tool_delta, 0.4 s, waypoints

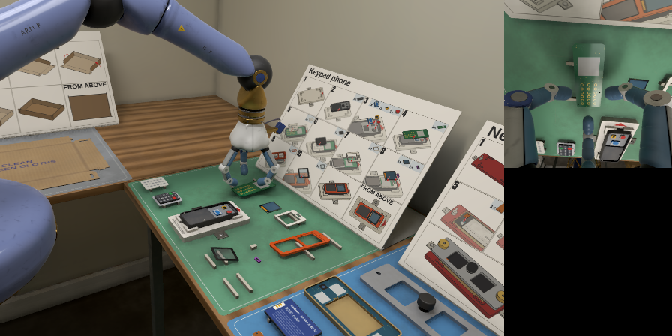R 18 441 837, 0 100 0, 15 0 -99, 53, tips 0 -34 136, 30 17 136, -30 18 136. Camera 1293, 3 44 90, 100 -7 0

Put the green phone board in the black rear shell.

R497503518500500500501t500499500i500500500m500500500
